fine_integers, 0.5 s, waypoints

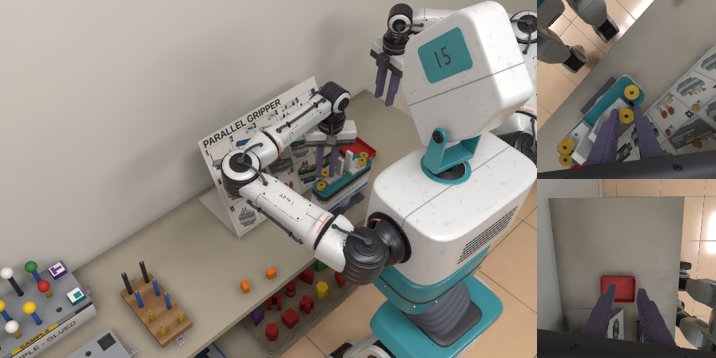R 470 -270 1060, 0 1 -100, -100 8 0, 35. L 387 25 1001, 0 0 -100, 55 83 0, 23. Base. Camera -320 747 2070, 54 -40 -74, -60 -80 0
46968,-27046,106046,-21288,23041,131,3540,38725,2530,100092,9026,30049,1,2335,0,0,0

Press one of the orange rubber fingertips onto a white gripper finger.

46979,-27046,106048,-21287,23042,133,3540,38732,2526,100378,9228,29992,6,3835,-7,0,3
